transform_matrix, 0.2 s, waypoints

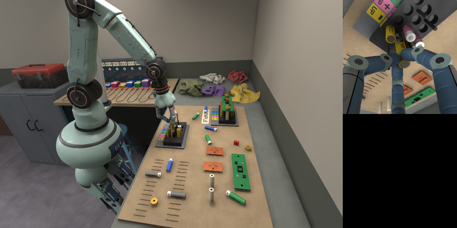R 368 20 984, 13 3 -99, 96 26 13, 9, tips 0 -9 142, 13 2 144, -15 4 145. Base. Camera 570 -714 1455, -22 84 -50, 97 20 -9
matrix: -0.259 0.957 0.127 0.368 0.966 0.258 0.027 0.020 -0.007 0.130 -0.991 0.984; gripper: 0.009; thumb: 0.000 -0.009 0.142; index: 0.013 0.002 0.144; middle: -0.015 0.004 0.145
base: 0.000 0.000 0.000

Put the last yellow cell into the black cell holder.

matrix: -0.284 0.948 0.143 0.369 0.959 0.283 0.026 0.019 -0.016 0.145 -0.989 0.971; gripper: 0.000; thumb: 0.000 -0.008 0.143; index: 0.002 0.001 0.140; middle: -0.004 0.001 0.140
